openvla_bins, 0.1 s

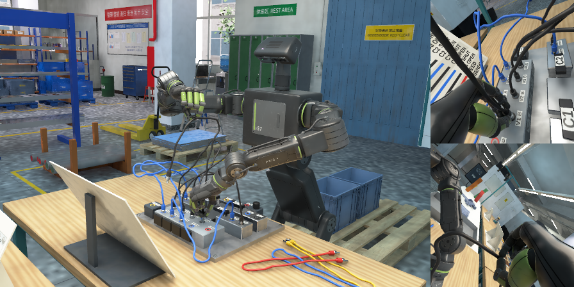R -58 -76 1216, 16 91 -39, 56 -41 -72, 0, tips 17 34 107, 19 49 108, 6 45 63, -10 43 56, -22 42 51. L -41 228 1294, -2 91 41, 98 9 -17, 3, tips 15 -37 124, 24 -60 125, 6 -49 123, -10 -43 56, -22 -41 51. Base. Camera 612, 3 -97 -23

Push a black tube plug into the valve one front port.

128 129 128 128 128 128 0 128 128 128 128 128 128 128 128 128 128 128 128 128 128 128 128 129 128 128 128 128 0 128 128 128 128 128 128 128 128 128 128 128 128 128 128 128 128 128 128
